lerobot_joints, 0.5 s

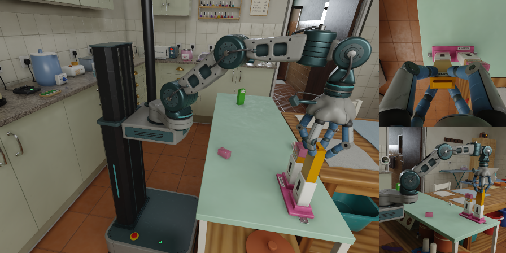R joints 49 -28 41 51 1 87 -68, 626 -299 225, 0 0 -100, 68 73 0, 36, tips 0 -27 156, 27 0 157, 0 29 157, -29 0 157. Torso joints 580. Base. Camera 363 -879 534, -17 88 -44, 98 21 3
{"j1.pos": 48.8, "j2.pos": -28.0, "j3.pos": 41.4, "j4.pos": 51.4, "j5.pos": 0.7, "j6.pos": 87.3, "j7.pos": -68.5, "grip.pos": 23, "thumb_x.pos": 0.0, "thumb_y.pos": -26.5, "thumb_z.pos": 156.3, "index_x.pos": 26.7, "index_y.pos": 0.0, "index_z.pos": 156.9, "middle_x.pos": 0.0, "middle_y.pos": 28.8, "middle_z.pos": 156.6, "ring_x.pos": -29.0, "ring_y.pos": 0.0, "ring_z.pos": 156.6, "t1.pos": 579.5, "forward.pos": 0.0, "left.pos": 0.0, "turn_left.pos": 0.0}

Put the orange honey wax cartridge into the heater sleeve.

{"j1.pos": 51.0, "j2.pos": -31.0, "j3.pos": 42.7, "j4.pos": 61.3, "j5.pos": 0.4, "j6.pos": 75.9, "j7.pos": -67.5, "grip.pos": 13, "thumb_x.pos": 0.0, "thumb_y.pos": -14.6, "thumb_z.pos": 151.3, "index_x.pos": 5.7, "index_y.pos": 1.0, "index_z.pos": 146.9, "middle_x.pos": -1.0, "middle_y.pos": 7.8, "middle_z.pos": 146.6, "ring_x.pos": -8.0, "ring_y.pos": 1.0, "ring_z.pos": 146.6, "t1.pos": 580.2, "forward.pos": 0.0, "left.pos": 0.0, "turn_left.pos": 0.0}
